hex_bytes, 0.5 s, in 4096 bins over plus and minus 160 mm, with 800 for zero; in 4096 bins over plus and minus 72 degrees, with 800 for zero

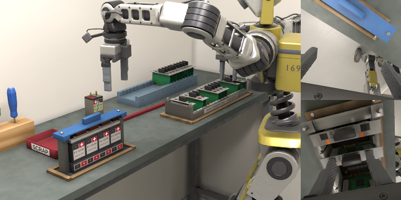R 332 599 2099, -3 100 -3, 78 0 -63, 50. L -106 422 1441, 0 100 0, 35 0 94, 110. Base. Camera 687, 0 32 95, 100 1 0

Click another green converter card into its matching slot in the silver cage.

67551854E80080C8008C1800800800800800800000800800800
